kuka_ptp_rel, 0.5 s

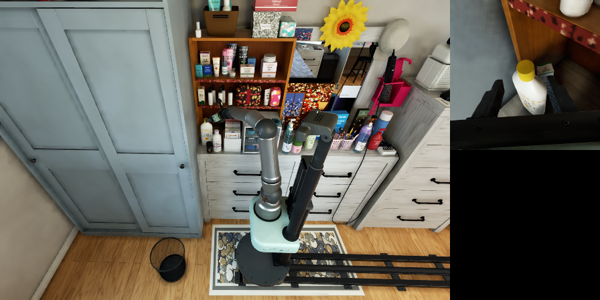R joints 37 8 -26 103 57 27 118, 404 -491 1149, 65 -50 -57, -64 -77 -5, 58. Torso joints 450. Base. Camera 264 768 1961, 3 -76 -65, -100 -3 0

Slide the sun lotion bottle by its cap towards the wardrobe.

PTP_REL {A1 -0.72, A2 2.53, A3 -1.18, A4 -4.05, A5 -5.60, A6 3.27, A7 3.77}
